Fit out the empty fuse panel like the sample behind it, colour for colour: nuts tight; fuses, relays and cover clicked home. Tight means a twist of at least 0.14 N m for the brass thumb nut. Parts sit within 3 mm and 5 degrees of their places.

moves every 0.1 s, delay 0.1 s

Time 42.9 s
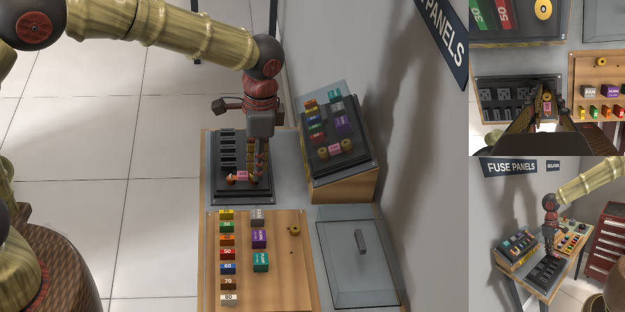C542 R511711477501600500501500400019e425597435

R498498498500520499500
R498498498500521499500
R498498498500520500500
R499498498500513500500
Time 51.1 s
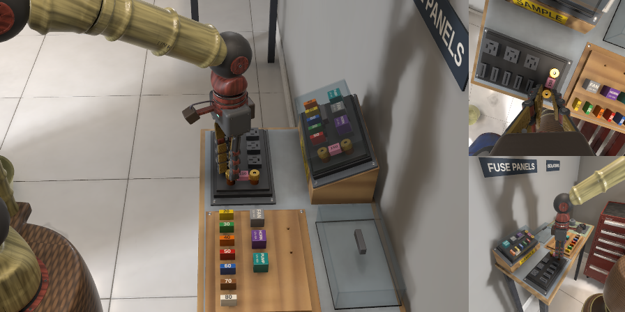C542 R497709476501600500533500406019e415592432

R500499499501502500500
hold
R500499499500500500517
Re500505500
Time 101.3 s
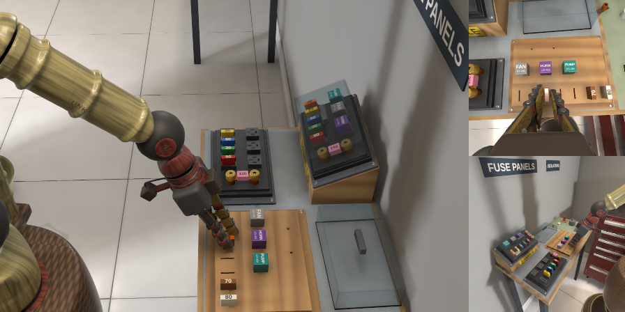C542 R495717436538592501502500400013e389588417

hold
hold
hold
hold
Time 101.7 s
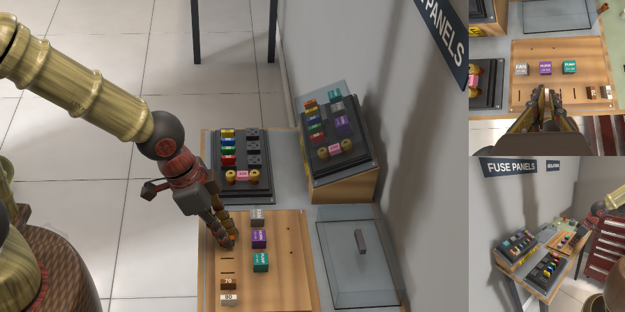C542 R495717436538592501502500400009e389588417

hold
R499496500
R499485500
R499473501
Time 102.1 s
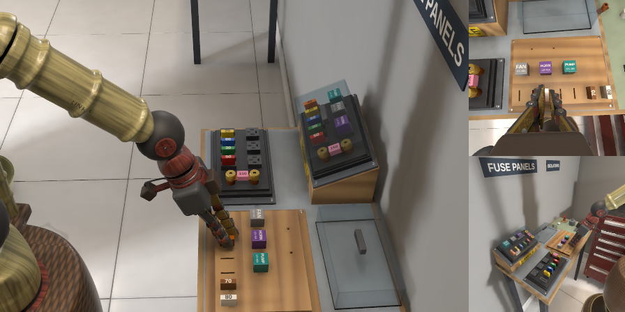C542 R495716436538592501502500400008e388588417

R499462507
R499460516
R500471532
R500485545
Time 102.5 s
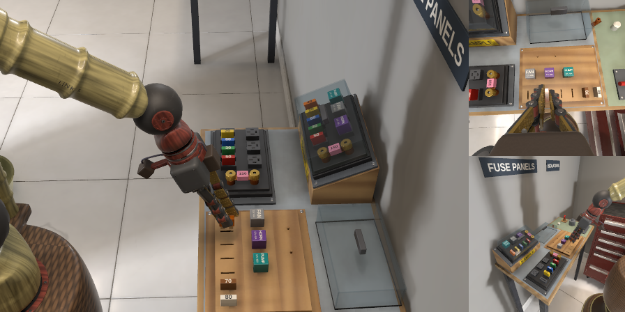C542 R494702439539592501502500400008e381585415

R500495552
R499497554
R498497554
R498497553
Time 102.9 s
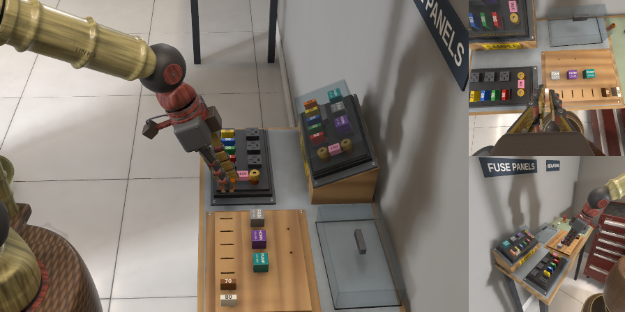C542 R495699460538592500502499400008e387585417

R498498553
R498498553
R499497553
R498497553
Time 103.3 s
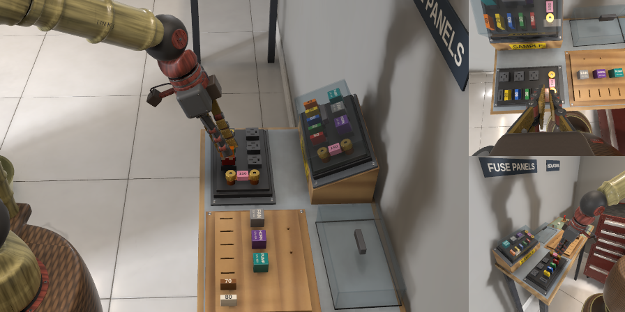C542 R494698481538592500502499400008e396586425

R498498553
R499499552501499500500
R499506545
R498514536
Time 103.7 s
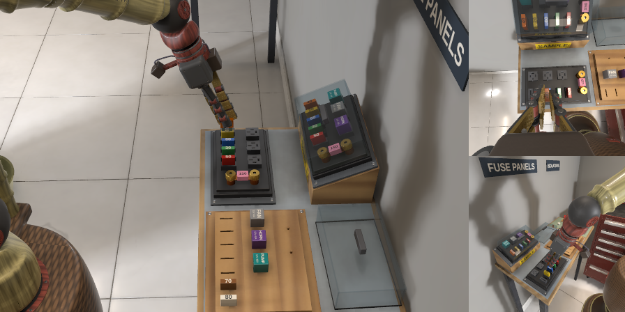C542 R494697507538593501502500400008e404588436

R498519519
R499518505
R499511498
hold
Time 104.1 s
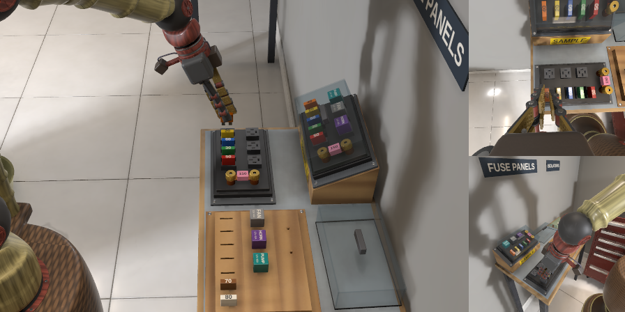C542 R494705517538593501503500400008e409592444

hold
hold
R500500499
R500502499
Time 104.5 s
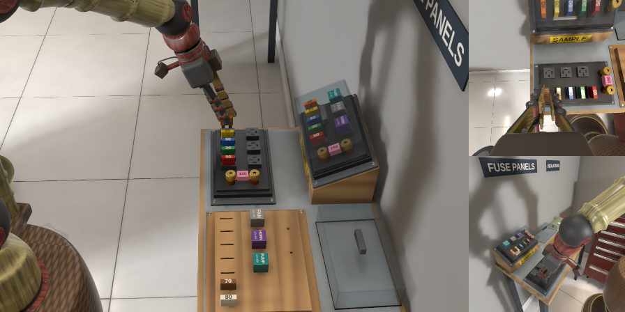C542 R494706517538593502503501400008e409592444

R499503499
R499504499
R499505499
R499507499
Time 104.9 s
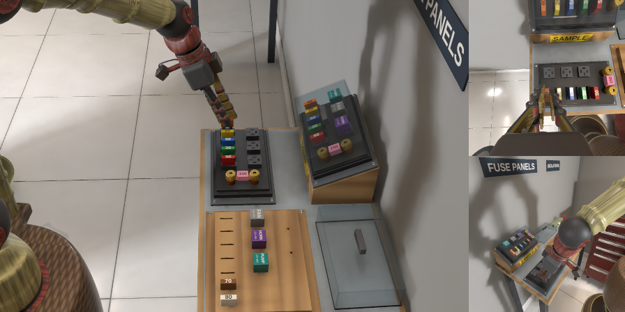C542 R494708517538593502503501400008e409593445

R499509499
R499512499
R499512499
R499511499
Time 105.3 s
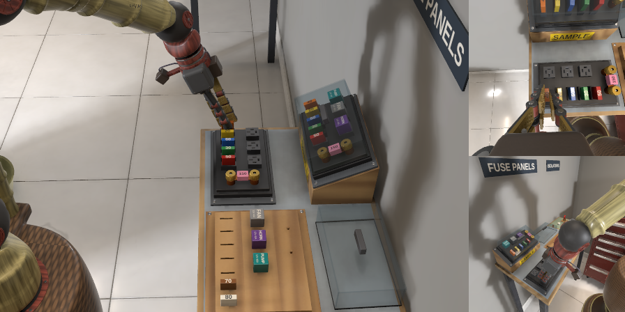C542 R494710517538592502503501400008e410594446

R499511499
R499512499
Re501507502
hold
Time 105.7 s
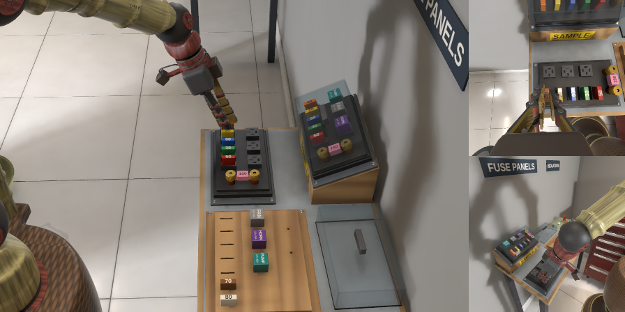C542 R494711517538592502503501400008e411594447

hold
R498506499
R498500499501500500510
R498499499501500500507
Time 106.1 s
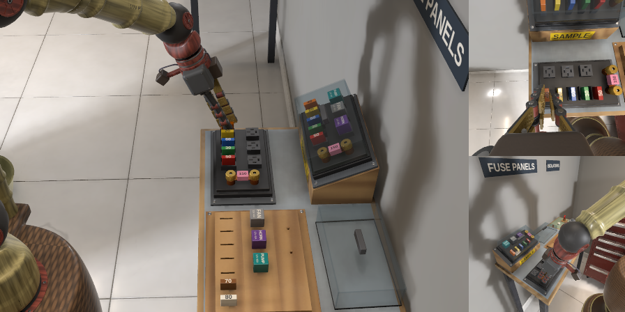C542 R494711517538592501503500400008e410594446

hold
hold
R498495499
R494484498
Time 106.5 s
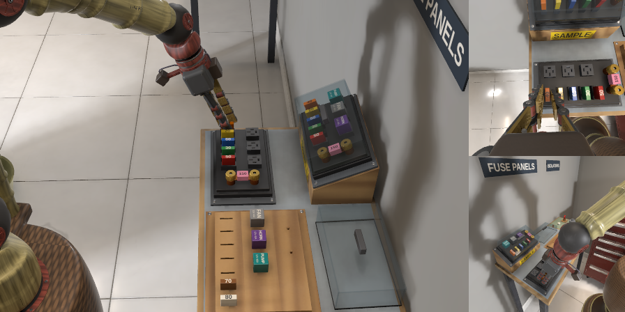C542 R494711517538592502503501400016e410594446

R490473495500500500523
R492472479
R497479461
R504489450
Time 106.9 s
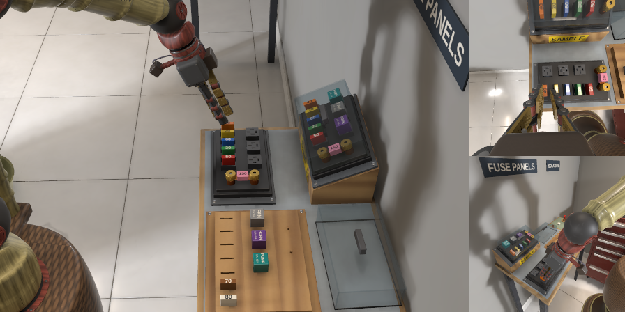C542 R491704515538592502503501400016e405591440

R507497447
R509501446499500499500
R509500446
R508500446
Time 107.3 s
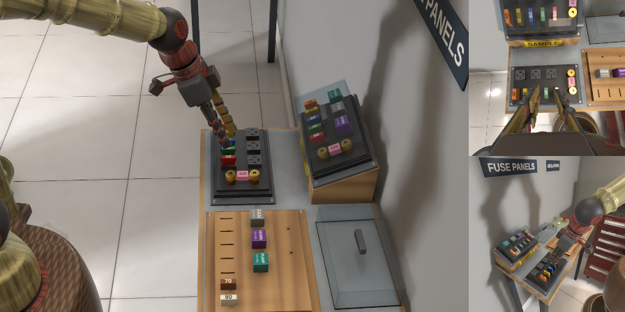C542 R494701491539592503503501400037e399587428

R508500446
R509501446
R509500446499501499500
R509500446
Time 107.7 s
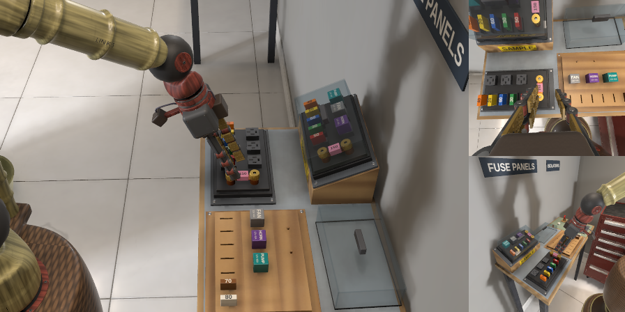C542 R498702468539592503503501400039e393586421

R509501446
R510504449
R510507454
R510510467
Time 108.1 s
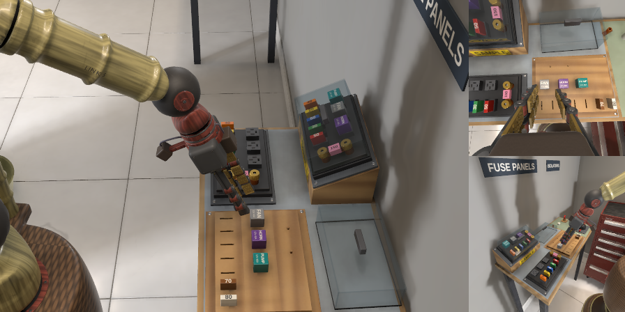C542 R503703446540592502503501400039e390585418

R509512480
R505508491
hold
hold
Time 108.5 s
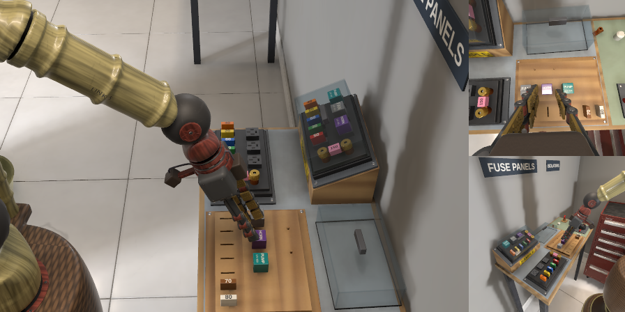C542 R507708436540592501503500400039e394586418

hold
R503508500
R507517500
R507519500
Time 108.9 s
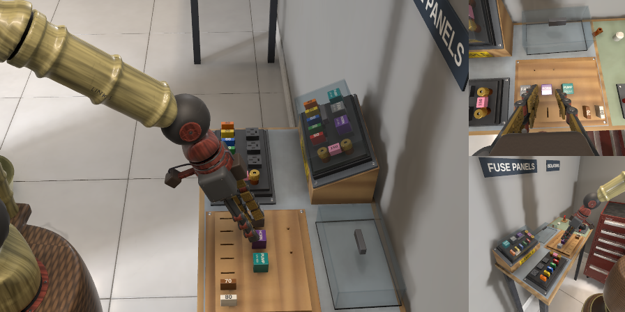C542 R507709436540591501503500400039e395586418

R505513499
R501506499
hold
hold
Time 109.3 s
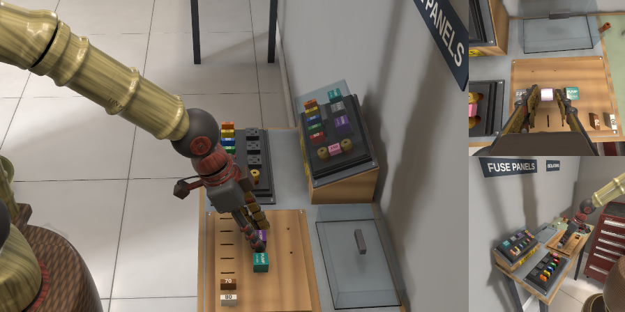C542 R510715436540592501502500400038e401588419

R499498499500500500462
hold
hold
hold
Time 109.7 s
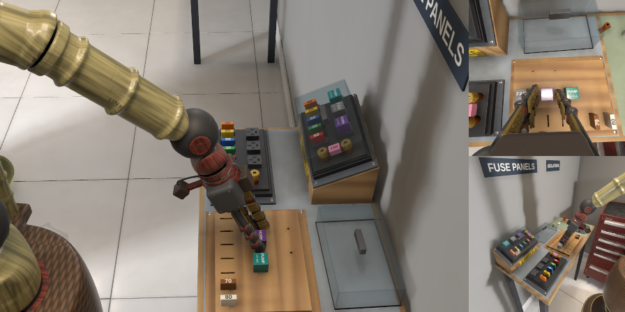C542 R510715436540592501502500400038e401588419

hold
hold
hold
hold
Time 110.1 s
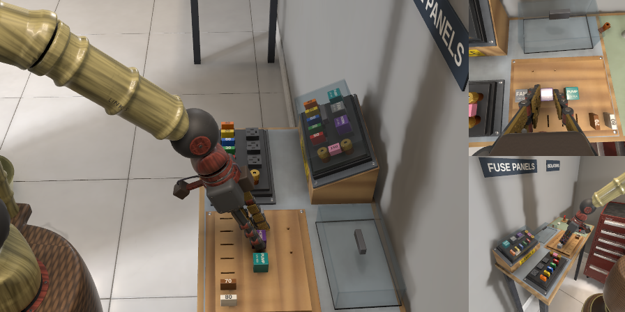C542 R510715436540592501502500400028e401588419

hold
hold
hold
hold
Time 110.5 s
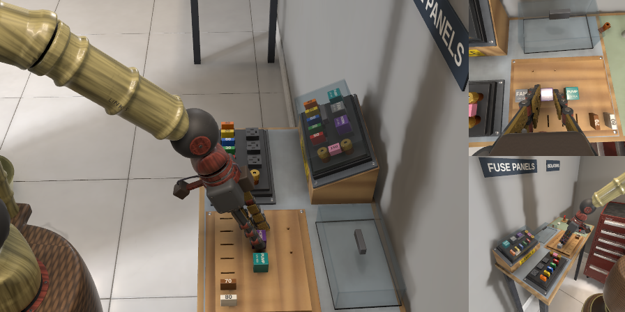C542 R510715436540592501502500400027e401588419

R499497499
R499486499
R499474501
R499463507
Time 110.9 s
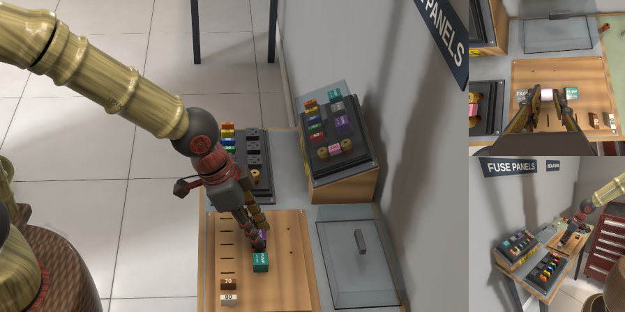C542 R510715436540592501502500400027e400588419

R499460515
R499470530
R499484543
R499494550
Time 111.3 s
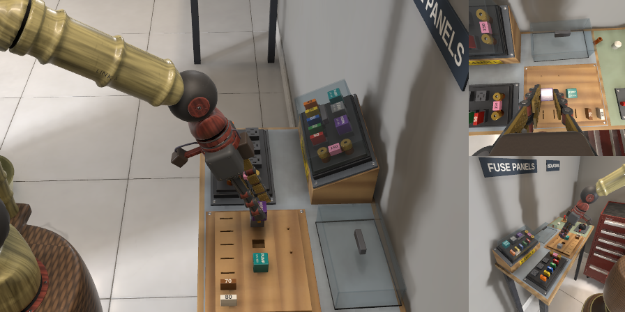C542 R509699443540591501502500400027e394585418

R499495552
R498496551502499500500
R498496551
R498497551
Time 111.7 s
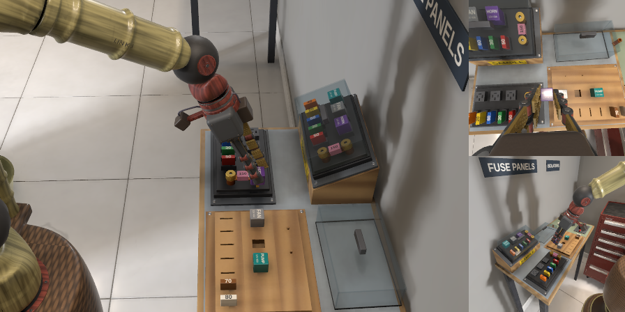C542 R509698463540592500502499400027e399586423

R498499550
R499506542
R499514532
R499518517
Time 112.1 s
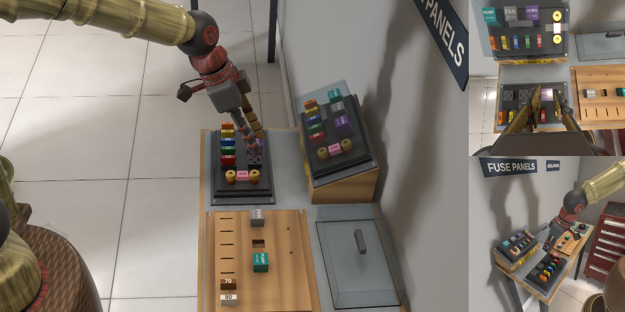C542 R509698486540592501503500400027e406588431

R498518504
R498510498
hold
hold
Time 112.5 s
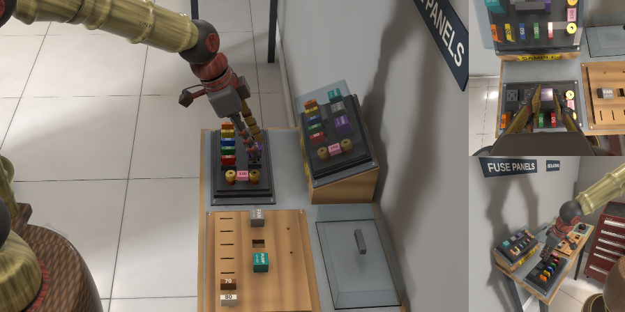C542 R509706491540592502503501400027e409590434

hold
R500500500
R500501499
R499502499
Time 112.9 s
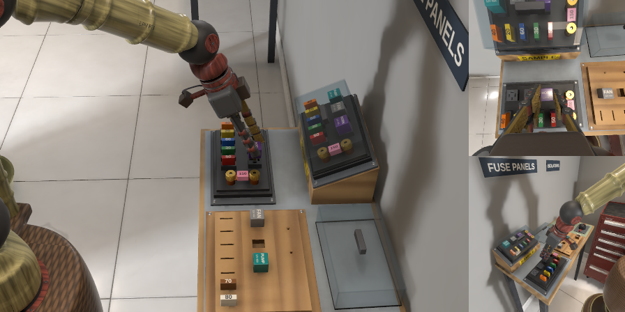C542 R509706491540592502503501400027e410590434

R499502499
R499504499
R499507499
R499513500
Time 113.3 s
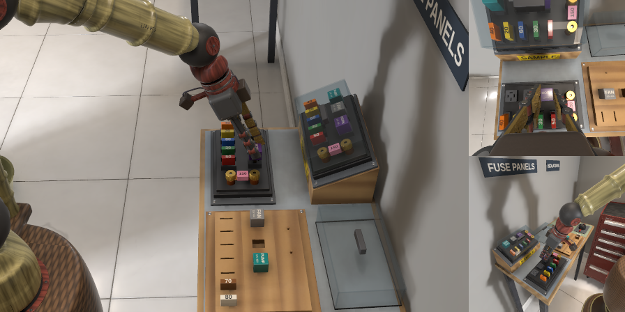C542 R509707491540592502503501400027e410590435

R499518500
R499521500
R499523500
R500524500
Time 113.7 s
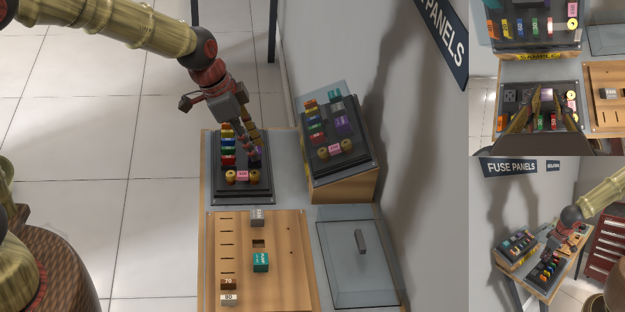C542 R509708491541591502503501400027e411591436

R499523499
hold
hold
R499511500
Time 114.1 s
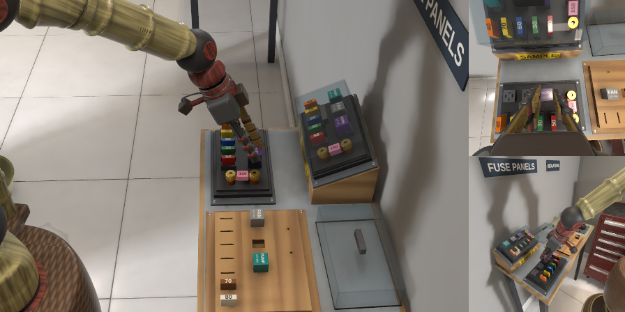C542 R509709491542591502503501400027e412591436

R499501500500500502510
R499499500500500502506
hold
R499499500
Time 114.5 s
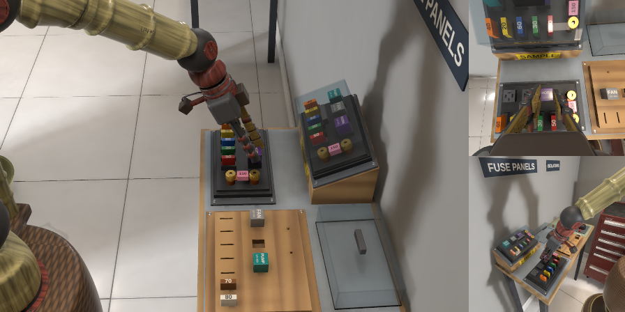C542 R509709491541591502503500400027e411591436

hold
hold
R497495498
R494486498
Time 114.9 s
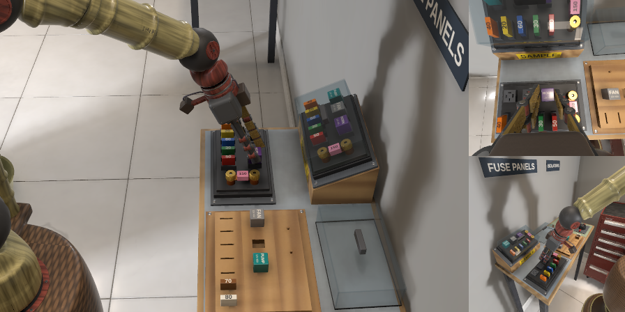C542 R509710491540592502503501400033e411591436

R490478496500500500506
R488477481
R489482465
R493490455
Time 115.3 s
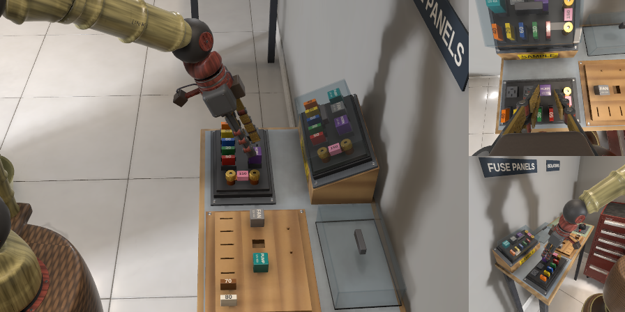C542 R506703488540592502503501400033e405588431

R496497452
R498502451499501499500
R498504451
R499506454
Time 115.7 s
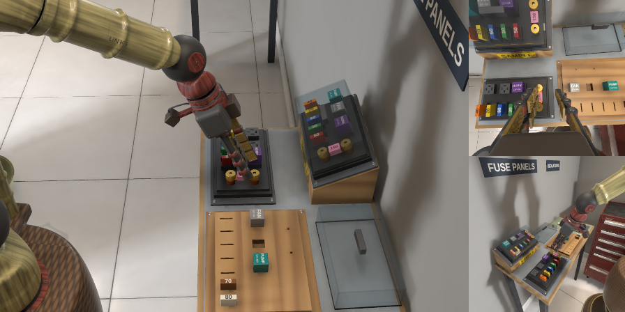C542 R504701468541591502503501400039e397586423

R501508460
R503511472
R504512484
R502508493
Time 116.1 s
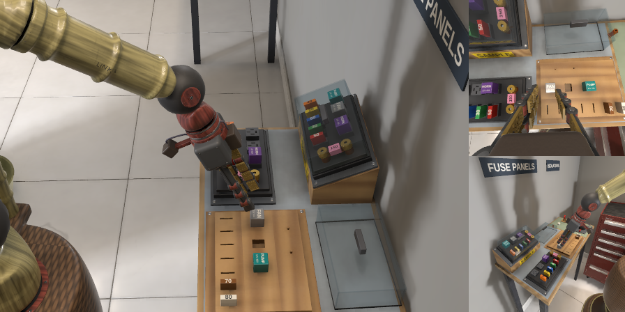C542 R505705452541591502503501400039e394586420

hold
hold
hold
R503508499
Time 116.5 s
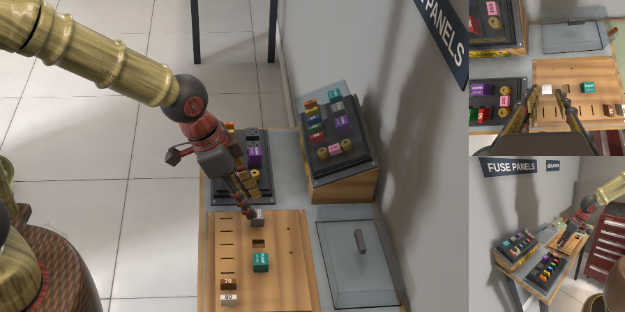C542 R506708450541591501502500400039e396586420

R508517499
R509519500
R507513500
R502506499
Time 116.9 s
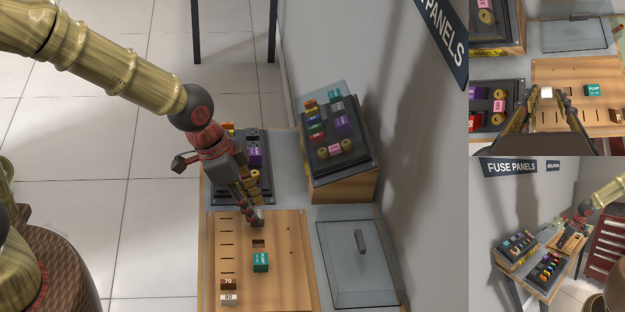C542 R509714450541591501502500400039e402588422

hold
hold
R499498500500500500461
hold
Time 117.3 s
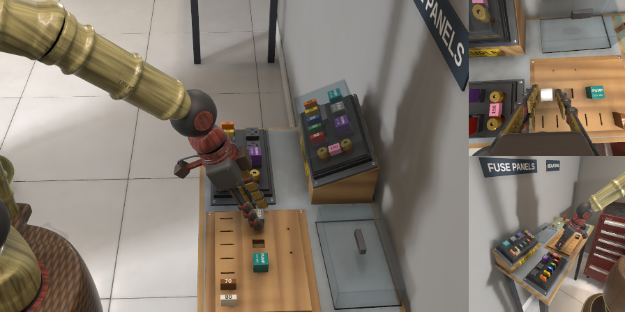C542 R509716450541591501502500400039e403588422

hold
R499498499
hold
hold
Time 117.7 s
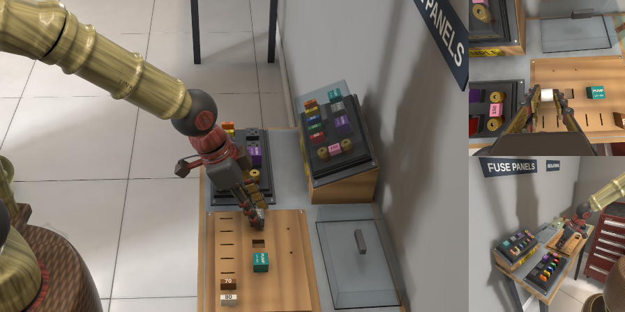C542 R510716450541591501502500400028e403588422

hold
hold
hold
hold
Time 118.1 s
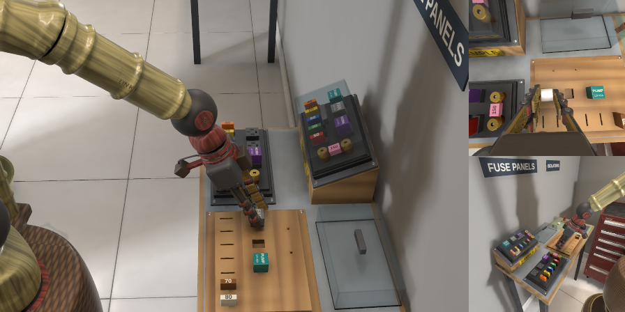C542 R510716450541591501502500400027e403588422

R499496499
R499486499
R499475500
R499464505
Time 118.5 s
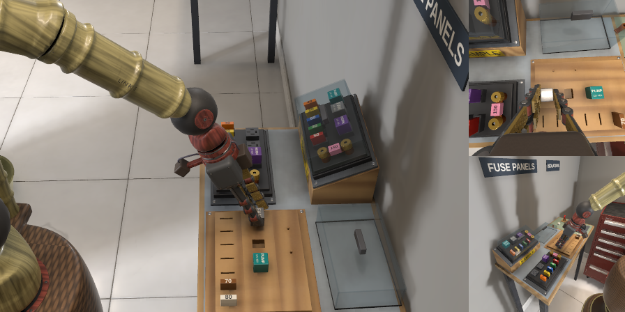C542 R510715450541591501502500400027e402588422

R499460513
R499469528
R499483542
R499493550
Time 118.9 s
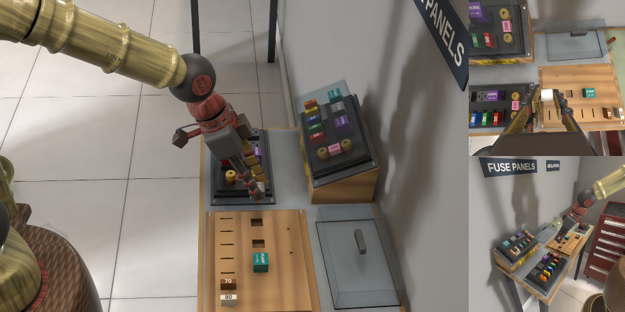C542 R509699456541591501502500400027e397585421

R499495551
R498496549
R498496549
R498496549502499500500
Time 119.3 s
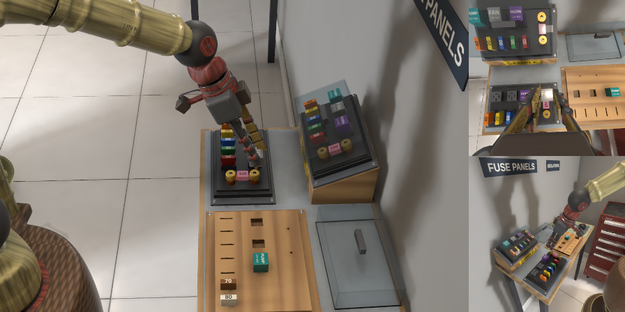C542 R509698478541591500502499400027e403586427

R499498548
R499506541
R498515530
R498518516
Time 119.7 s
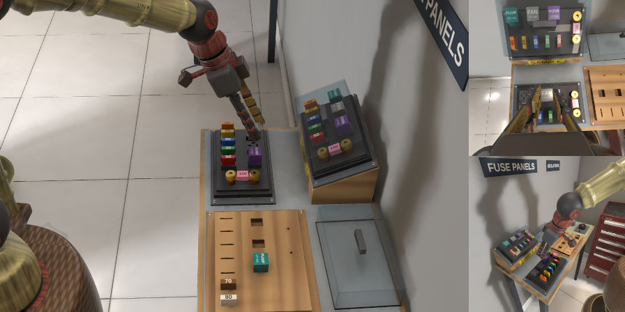C542 R509697497541591501502500400027e409589437

R499517504
R499509498
hold
hold
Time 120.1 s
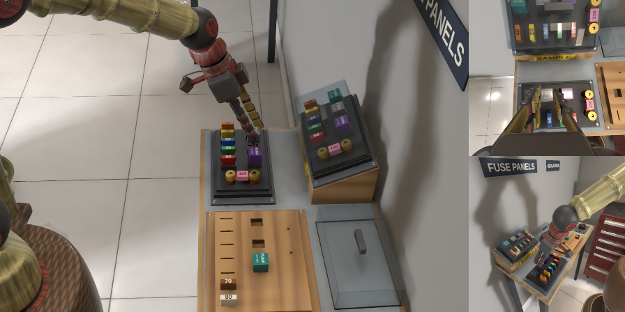C542 R509705503541591502503501400027e412591440

hold
R499501500
R500502499
R500503499
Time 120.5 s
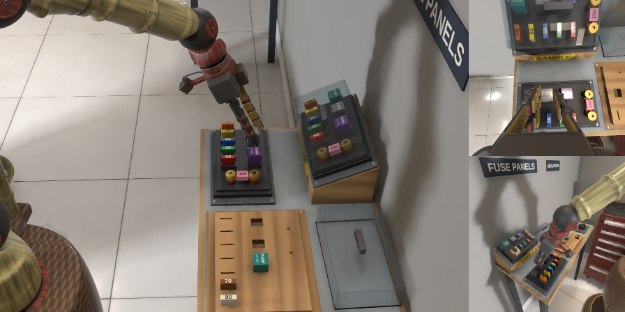C542 R509706503541591502503501400027e413591440

R499503499
R499504499
R499506499
R499512500
